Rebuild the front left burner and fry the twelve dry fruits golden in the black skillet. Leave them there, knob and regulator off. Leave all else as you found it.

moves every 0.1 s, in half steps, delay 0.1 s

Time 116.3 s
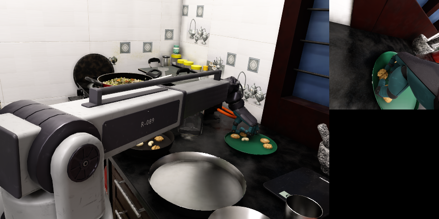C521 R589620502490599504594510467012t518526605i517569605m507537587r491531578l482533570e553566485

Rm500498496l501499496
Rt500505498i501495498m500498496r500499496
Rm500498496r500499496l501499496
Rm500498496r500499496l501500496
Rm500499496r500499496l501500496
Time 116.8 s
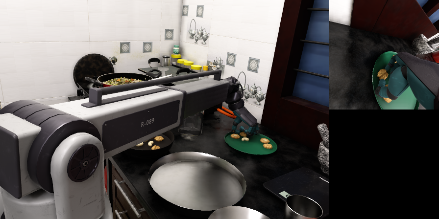C521 R589620502490599504594510467011t517525604i518569605m507534581r492530573l483531564e553566485

Ri500496499m500499496r500499496l501500496
R501496498m500499496r500499496
R501490498
R495482496500502500500m500500497r500500497
R484476491500504500500
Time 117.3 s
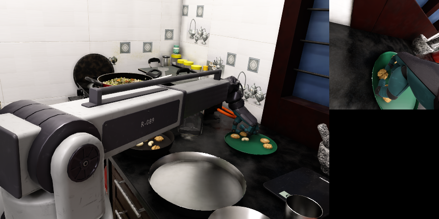C521 R589618502490599504594510467010t517526604i517569605m507532575r492528568l483531559e552565485

R463470481502506501500
R441470470503508503500
R417472459505512504500
R399476454503514503500
R389476451502516501500
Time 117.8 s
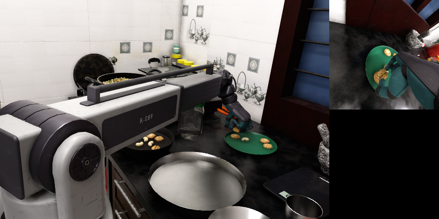C521 R571611494489599507590513459010t517526604i517569605m507532573r492529567l483531559e537558477

R385478449500516500500
R385478449498516499500
R383480451496514499500
R382484452494514498500
R381486454493512496500
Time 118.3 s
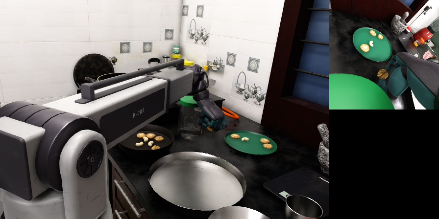C521 R544607482492599508585511448010t517526604i517569605m507532573r492529567l483531559e509554466

R382490455494512495500
R382492455492510493500
R382498455492510493500
R381502457490508494500
R379508455490506494500
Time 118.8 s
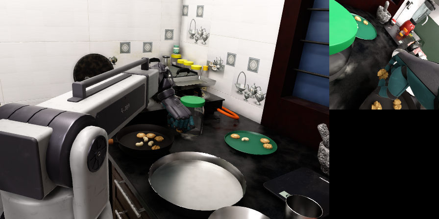C521 R512605470500600503580502440010t517526604i517569605m507532573r492529567l483531559e480555457

R382514455491506495500
R389522456491504495500
R400526460491504495500
R420526467
R442524475496502499500
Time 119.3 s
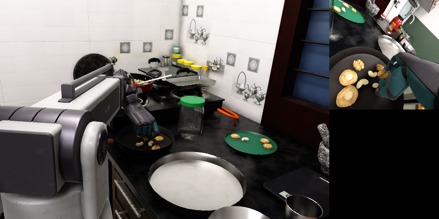C521 R484610459506600496577492436010t517526604i517569605m507532573r492529567l483531559e455561450

R468520485
R485516492t500503499i501496499m500500499
R497508497499500502500t500501500i500499500m500500499r500500499
Rt500499500i500501500m500500501r500499500
Rm500500501r499500500
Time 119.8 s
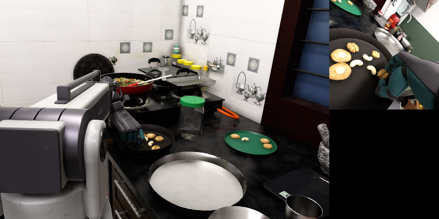C521 R477614456507600494577491436010t517526605i517569605m507532573r492528567l483531559e451564448

Rt500499500i500501500r500501500
Rt500498500i500501500r500501500
Rt500497500i500503500m500501503r500500502l500500502
Rm500502508r500500503l499501504
Rt499499500m500503509r499502505l499501508
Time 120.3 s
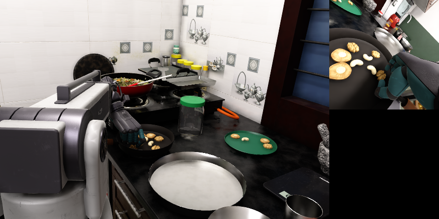C521 R477614456507600494577491436015t517523604i517572605m507533576r492529569l483531560e451564448

Rm500502508r499502506l499500505
Rm500502505l500500503
Rr500501503l500501502
Rm499501502r500501502l500501505
hold
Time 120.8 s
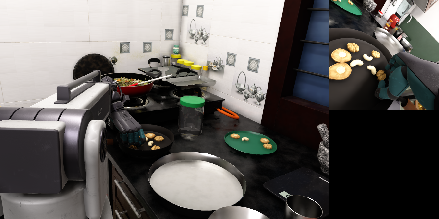C521 R477614456507600494577491436018t517522604i517573605m506536586r491531577l482532569e451564448

Rm500500501r500500501l500500502
Rl500500501
R503496500
R504490501t500499501i499502500
R514484502499498502500t500498501
R527480505500494503500
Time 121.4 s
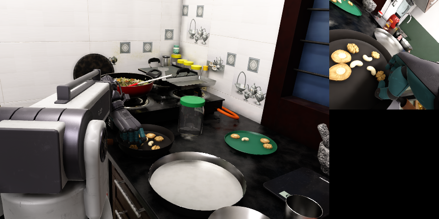C521 R478612456507600494577491437019t517521605i517575605m506536587r491531578l482532570e452562449

R547476510502488504500i500501500
R568476514502484504500
R590480518500480506500
R606486521502476507500
R616490522502474507500
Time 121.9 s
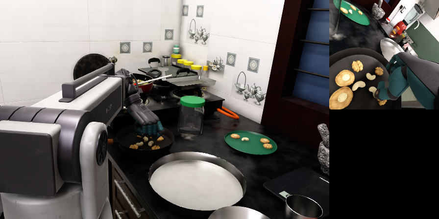C521 R497607460502600495586496449021t517520605i517575605m506536587r491531578l482532570e467557449

R618492521500472506500
R618496521500472506500
R618500521500470506500
R619504519500470506500
R619506519502470507500
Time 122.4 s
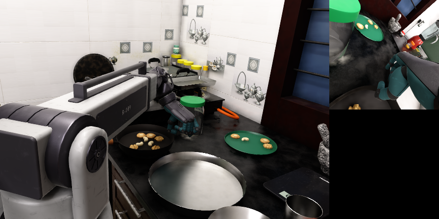C521 R530606466496600494597502475021t517520605i517575605m506536587r491531578l482532570e493555449

R617508518503470505500
R617510518502470504500
R617514518503470503500
R617514518505470504500
R616514517506470502500
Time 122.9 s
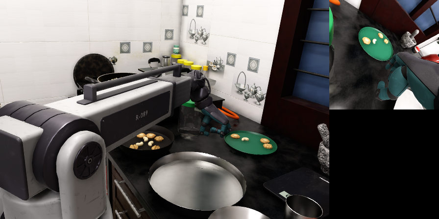C521 R560609471492600494600508502021t517520605i517575605m506536587r491531578l482532570e520556449

R616514517504468501500
R616516517506468500500
R616514517507470498500
R614514515507472498500
R612514515505472497500
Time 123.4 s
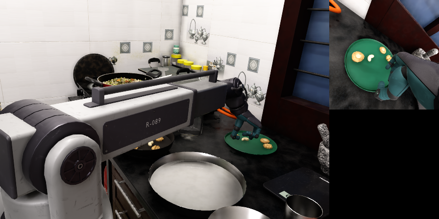C521 R587612475494600496596507527021t517520605i517575605m506536587r491531578l482532570e548559448

R601514512507476495500
R584510510507480495500
R561508506504486495500
R541506504503490497500
R520502502
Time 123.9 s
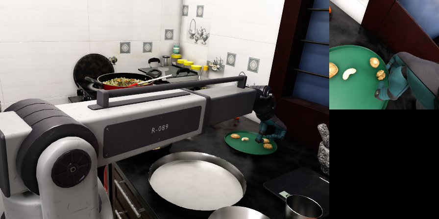C521 R607614478497600498590503543021t517520605i517576605m506536587r491531578l482532570e566562447

hold
hold
hold
R503508500
R506518500
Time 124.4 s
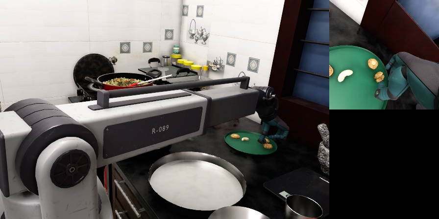C521 R607615478497600499590503543021t517520605i517576605m506536587r491531578l482532570e567563447

R507526498501500498500
R507528498
R504522498
R501514498
hold
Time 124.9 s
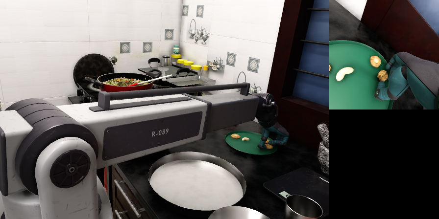C521 R608621478498600499590502543020t517520605i517575605m506536587r491531578l482532570e567568446

hold
Rt500502499i500499500
Rt500504498i500495500
Rt501505499
Rt501505499i501495500
Rt501504500i501496500
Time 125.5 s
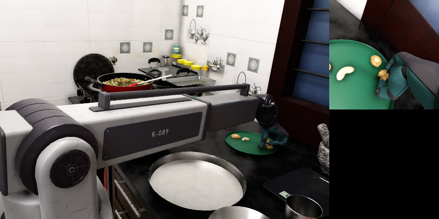C521 R608621478498600499590502543013t517525604i517571605m506536587r491531578l482532570e567568446

Ri500496500
Rt500499500i500499500m500500499r500500499l501500500
Rt499501499i500497499m500498496r500499496l501499497
Rl502499496
Rt500504499i501495499m500498496r500499496
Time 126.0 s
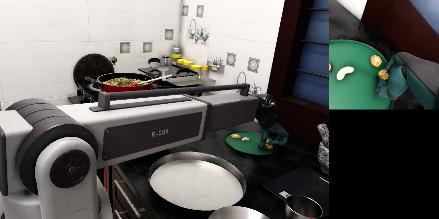C521 R608621478498600499590502543012t517525604i517569605m507535583r491531576l482531567e567568446

Rm500498496r500499496l502500496
Rt501504499m500498496r500499496l501499496
Rm500499496r500499496l501499496
Rt500505498m500499496r500499496
R501496498m500500496r500499496l501500498
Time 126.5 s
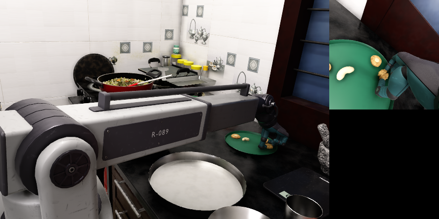C521 R608621478498600499590502543010t518526604i518568605m507532577r492529571l483530561e567568446

R500492500
R494482500t500504499m500500497r500500496l500501499
R484476500499502502500
R460474500499504504500
R435474499499508507500
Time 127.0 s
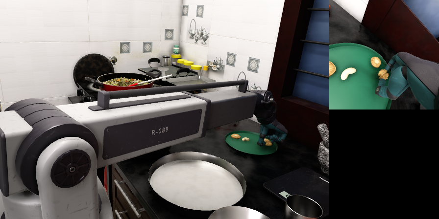C521 R604616478497600499591503542009t518526604i518569605m507532573r492529567l483531559e564564447

R411476499498510509500r500500497
R391480500496512510500
R381482499496512510500
R377484498495512512500
R375484497495514512500
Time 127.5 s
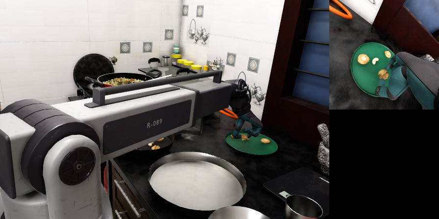C521 R575611478489599497594512532009t518526604i518569605m507532573r492529566l483531559e540558448

R377482498496514510500
R377480498496512510500
R376482495496512510500
R376482495498512511500
R376482495499512510500
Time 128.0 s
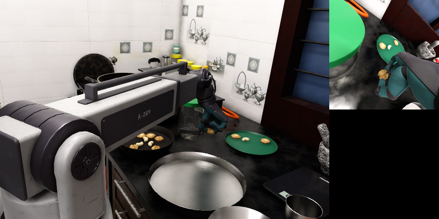C521 R538606477480598497596520519009t518526604i518569605m507532573r492529566l483531559e513552447

R378484497499512510500
R376488495498512511500
R376494495499512513500
R376498495499510513500
R376504495498510514500
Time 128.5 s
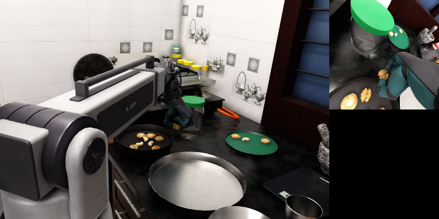C521 R509604476472596499596528510009t518526604i518569605m507532573r492529566l483531559e489549446

R378510497498510517500
R384520496498508517500
R395526496497508516500
R416528496497506513500
R439526497498504511500
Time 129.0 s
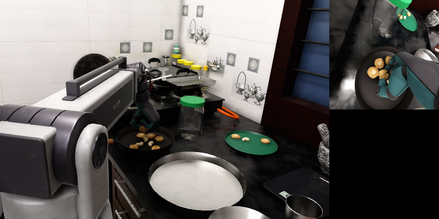C521 R479609475461592500592539502009t518526604i518569605m507532573r492529566l483531559e470552445

R464520498
R486514498499500504500t500503499i501497499
R496508499t500501500i500499500r500500499l501500500
R500504500500500503500t500499500i500501500r500500501l500500501
Rr499500500l500500501
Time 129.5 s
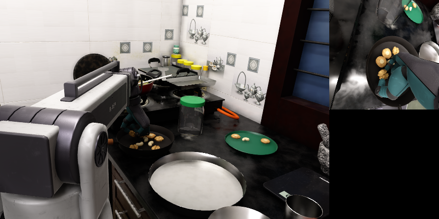C521 R474612474458591500591542501010t518526605i518570606m507532573r492529567l483531558e467555445

Rt500499500i500501500r500500499l500500501
Rt500498500i500501500r500500499l501500500
Rt499497500i499503500
Rt499497501i499504500m500501505r500500503l500500502
Rt499498500m500502509l499501505
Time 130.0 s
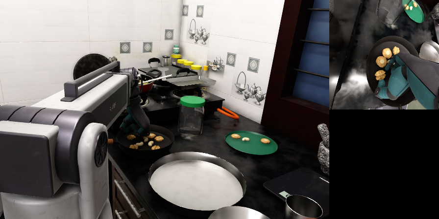C521 R474612474458591500591542501015t517522605i517573606m507532574r492529568l483531559e467555445

Rm500503509r500500503l500500505
Rm500503508r500501503l500500506
Rr500501503l500500505
Rr499501503l500501505
Rr499501503
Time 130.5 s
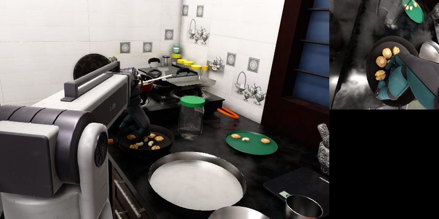C521 R474612474458591500591542501019t517522605i517575606m507536586r492530574l482531567e467555445

Rm500500501r500501503
R503498500r500501503l500501502
R503494500l500501502
R504490498t500498501i500501500
R513482501501498498500i500502500
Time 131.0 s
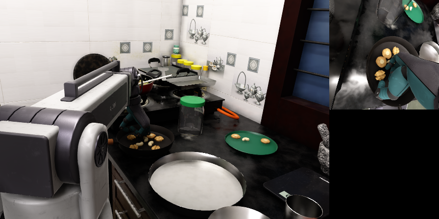C521 R474611474458591500591542501019t517521605i517575606m507536587r491531578l481532570e467554445

R527476502503494497500
R549472508504490495500
R569472513505484494500
R592476517507480492500
R607480517506476490500
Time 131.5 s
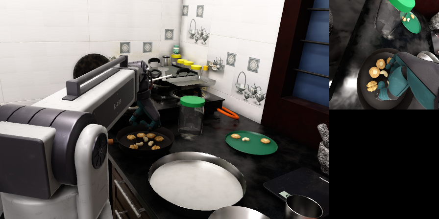C521 R488605477462592498592538513022t517520606i517576606m507536587r491531578l481532570e477549446

R615488518506474490500
R615494518506474490500
R616502519508474488500
R616506522508474488500
R616510522508474491500
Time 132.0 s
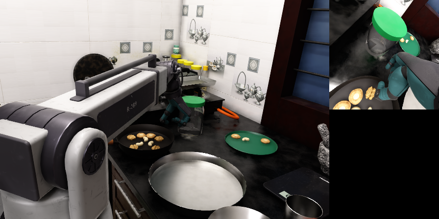C521 R521604483472596495588527539022t517520606i517576606m507536587r491531578l481532570e500549448

R615512524508474491500
R615514524508472488500
R614516525508472488500
R614518525508474488500
R615520527508476485500
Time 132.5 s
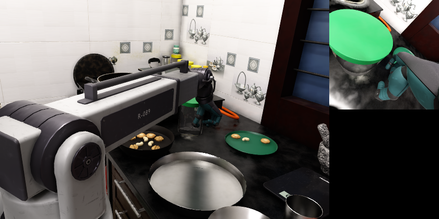C521 R548607489481598495579518559022t517520606i517576606m507536587r491531578l481532570e525554451

R612520527509476484500
R608522528506474484500
R597522526505478486500
R581520523505482486500
R558514516505486488500
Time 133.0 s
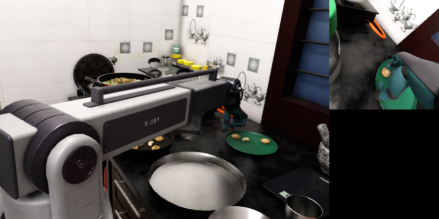C521 R575612496495600497567506574022t517520606i517576606m507536587r491531578l481532570e546560455

R536510510502492491500
R517506505501496496500
R507502501
hold
hold
R501508498
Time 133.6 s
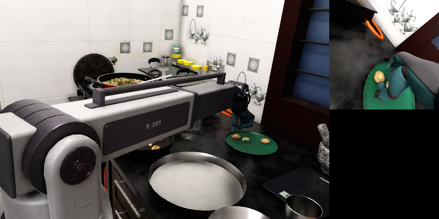C521 R580614497499600498563502577022t517520606i517576606m507536587r491531578l481532570e550562456

R503518500
R504528498502500501500
R504530498
R504524498
R503514500
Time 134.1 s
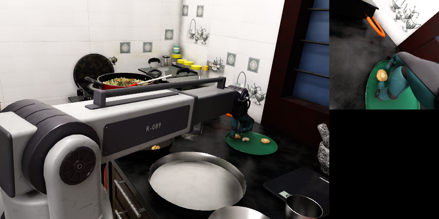C521 R581620497498600498563502577022t517520606i517576606m507536587r491531578l481532570e551567455

hold
hold
Rt500502499i500498500
Rt500504499i500495500
Rt500504499
Rt501504499i501495500
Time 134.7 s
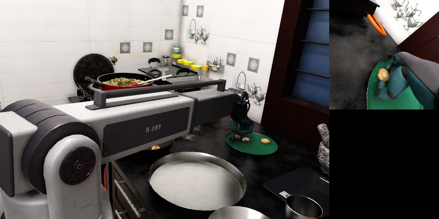C521 R581621498499600499563502577016t517523605i517573605m507536587r491531578l481532570e551568455

Rt501503499i501495500
Rt501503500i501495500
Rt499500500i500498499r500500499l501500500
Rt499503499i500497498m500499497r500499496l501499497
Rm500498496l502499496
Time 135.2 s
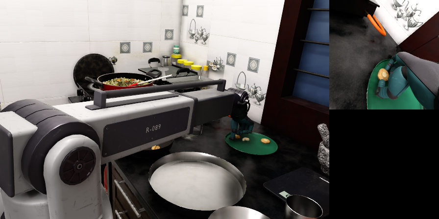C521 R581621498498600498563502577014t517524604i517570605m507536586r492531577l482532569e551568455

Rt501505499i501495499m500498496r500499496
Rm500498496r500499496l502500496
Rm500498496r500499496l501499496
Rm500499496r500499496l501499496
Rt500504498m500499496r500499496l501500497
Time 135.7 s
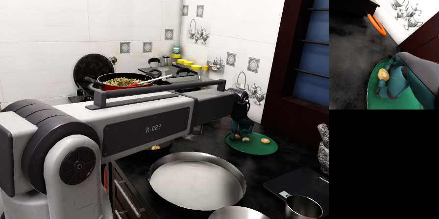C521 R581621498498600498563502577011t517525605i518569605m507532579r492529571l483530562e551568456

R501496498m500499496r500499496
R501492498500502500500
R498482496m500500497r500500496l500500499
R491476492499504502500
R479470484499512504500
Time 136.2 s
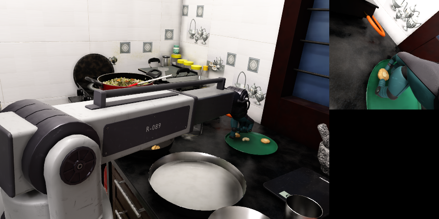C521 R580617497498600498565503576010t517525604i518569605m507532574r492529567l483531559e549565455

R467468477499518504500m500501498r500500497
R451468468498526506500
R438472462495532506500
R429478459493534505500
R426482459495536503500
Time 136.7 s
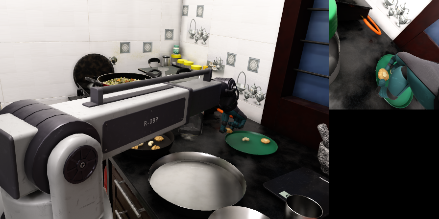C521 R564610488493600496583508556011t517526604i518569605m507533572r492529566l483531559e534558451

R424484460495538503500
R422486461493538502500
R421488463493538499500
R418490463493540499500
R418492463494540498500
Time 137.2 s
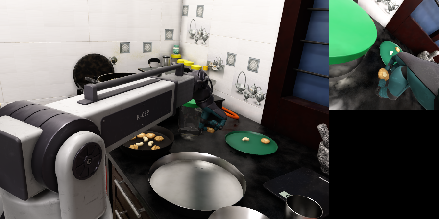C521 R545607478491600495596510527011t517526604i518569606m507533572r492529566l483531559e512554448

R418492463494540495500
R418492463495540493500
R417494464497540495500
R417496464498540493500
R415498463498540493500
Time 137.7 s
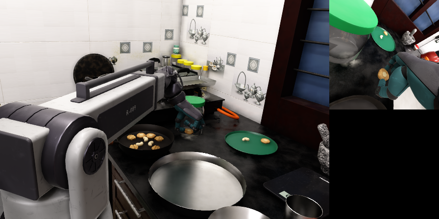C521 R520605468497600496599503487011t517526604i518569606m507533572r492529566l483531559e489554446

R417502461498540493500
R418504463498540493500
R417508461498542493500
R417512461498540493500
R423516464498538493500
